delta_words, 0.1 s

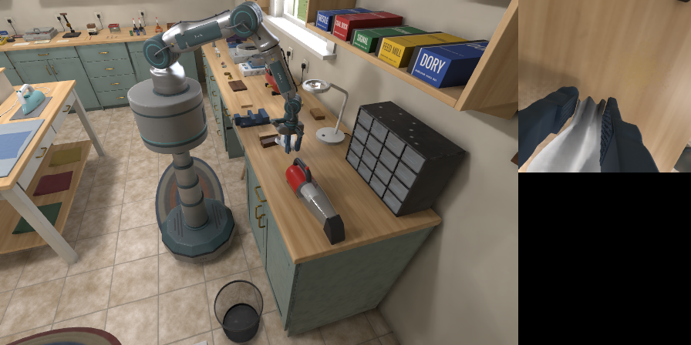R 144 774 1056, -1 100 -2, -96 -2 -28, 34. Camera 1708, 0 66 75, 100 0 0

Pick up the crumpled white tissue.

R left 19 up 49 tipnear 5 ccw 7 tipleft 2 close 10
